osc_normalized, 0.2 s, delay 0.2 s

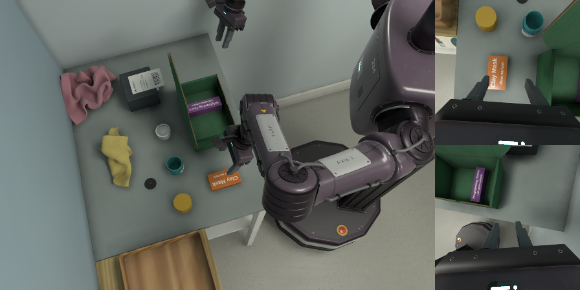R 543 -217 955, 21 34 -92, 66 -74 -12, 32. L 461 186 894, 31 16 -94, 45 -90 0, 72. Base. Camera 404 610 1953, 8 -40 -91, -99 -17 -1

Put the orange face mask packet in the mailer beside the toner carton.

[0.000, 0.000, 0.000, 0.000, 0.000, 0.000, 0.42, -0.010, 0.018, -0.014, 0.000, -0.006, 0.000, -0.32, 0.000, 0.000, 0.000]
